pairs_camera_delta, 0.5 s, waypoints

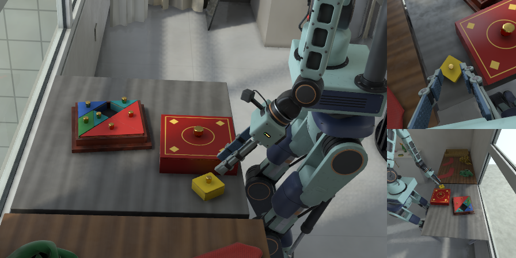R 78 77 1398, -63 59 50, 14 -55 82, 42. Camera 943, 7 -83 -56

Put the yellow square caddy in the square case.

position x=-35 y=+37 z=+25 rotation rx=-0.1 ry=+0.3 rz=-0.3
